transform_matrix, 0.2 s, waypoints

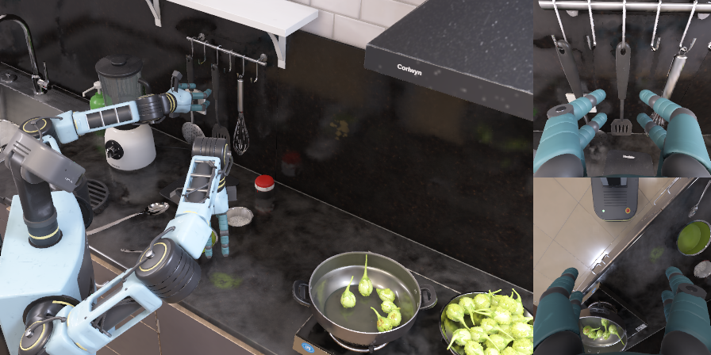R 407 63 334, 0 0 -100, 0 100 0, 112, tips 19 -66 131, 19 66 131, -19 66 131, -19 -66 131. L 427 703 330, 67 69 -26, 72 -70 1, 44, tips 19 30 131, 19 -30 132, -19 -30 131, -19 30 131. Camera 324 -1114 1372, 14 79 -60, 99 -16 1
right matrix: -1.000 0.001 -0.002 0.407 0.001 1.000 -0.001 0.063 0.002 -0.001 -1.000 0.334; gripper: 0.112; thumb: 0.019 -0.066 0.131; index: 0.019 0.066 0.131; middle: -0.019 0.066 0.131; ring: -0.019 -0.066 0.131
left matrix: 0.175 0.717 0.675 0.427 0.193 -0.697 0.691 0.703 0.965 0.009 -0.260 0.330; gripper: 0.044; thumb: 0.019 0.030 0.131; index: 0.019 -0.030 0.132; middle: -0.019 -0.030 0.131; ring: -0.019 0.030 0.131

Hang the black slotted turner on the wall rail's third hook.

right matrix: -1.000 0.001 -0.001 0.407 0.001 1.000 0.000 0.063 0.001 0.000 -1.000 0.334
left matrix: 0.177 0.716 0.675 0.397 0.193 -0.698 0.690 0.671 0.965 0.008 -0.261 0.339; gripper: 0.045; thumb: 0.019 0.031 0.131; index: 0.019 -0.031 0.132; middle: -0.019 -0.031 0.131; ring: -0.019 0.031 0.131
